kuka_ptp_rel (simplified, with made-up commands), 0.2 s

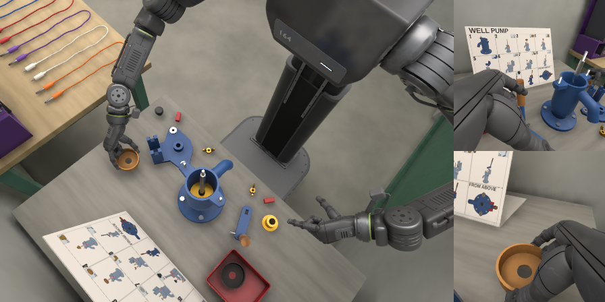R joints 24 45 -53 66 114 -21 -20, 524 -255 54, 1 60 -80, 100 -1 1, 43, tips 13 2 105, 13 80 106, 5 37 53, -8 34 48, -18 34 44. L joints -40 59 18 126 101 -40 5, 340 235 266, -14 -73 -67, -98 19 0, 57, tips 13 8 104, 13 -86 105, 6 -37 62, -8 -34 55, -17 -33 50. Torso joints 815. Base. Camera 616 144 962, -34 -20 -92, -68 73 9

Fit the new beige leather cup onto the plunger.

R: PTP_REL {A1 1.62, A2 6.35, A3 -2.99, A4 9.29, A5 -2.19, A6 3.70, A7 8.08}
R: GRIP(28.0)
L: GRIP(56.4)
